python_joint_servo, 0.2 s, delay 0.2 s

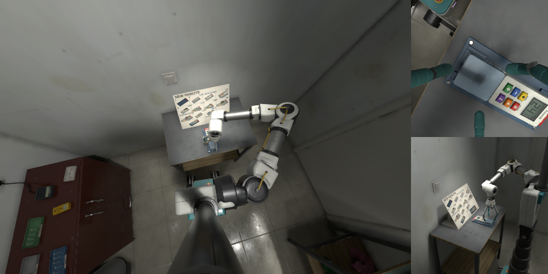R joints 99 43 -116 121 -96 70 -109, 370 -114 63, 1 0 -100, 99 13 1, 83, tips 0 -48 200, 42 24 200, -42 24 200. Torso joints 387. Base. Camera 49 -15 1066, 36 -5 -93, -14 -99 0
arm.servo_j([1.733, 0.743, -2.025, 2.106, -1.678, 1.213, -1.911])
arm.gripper.move(0.083)
arm.move_thumb(0.000, -0.048, 0.200)
arm.move_index(0.042, 0.024, 0.200)
arm.move_middle(-0.042, 0.024, 0.200)
torso.move(0.387)
base.move(0.000, 0.000, 0.000)

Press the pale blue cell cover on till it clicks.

arm.servo_j([1.731, 0.774, -2.036, 2.071, -1.667, 1.203, -2.127])
arm.gripper.move(0.065)
arm.move_thumb(0.000, -0.037, 0.199)
arm.move_index(0.030, 0.017, 0.198)
arm.move_middle(-0.030, 0.018, 0.198)
